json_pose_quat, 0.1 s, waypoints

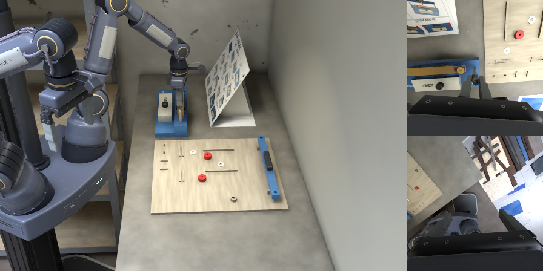R 380 -230 520, 0 0 -100, 0 -100 0, 110. L 225 530 162, 0 0 -100, 34 -94 0, 16. Base. Camera 1055 -919 1138, -37 74 -56, 89 45 0
{"right": {"position": [0.380, -0.230, 0.520], "rotation": [0.000, 1.000, 0.000, -0.001], "gripper": 0.110}, "left": {"position": [0.225, 0.530, 0.162], "rotation": [0.002, 0.985, 0.175, 0.001], "gripper": 0.016}, "base": [0.000, 0.000, 0.000]}

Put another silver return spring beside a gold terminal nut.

{"right": {"position": [0.380, -0.231, 0.520], "rotation": [0.000, 1.000, 0.000, 0.000]}, "left": {"position": [0.225, 0.530, 0.160], "gripper": 0.009}, "base": [0.000, -0.001, 0.001]}
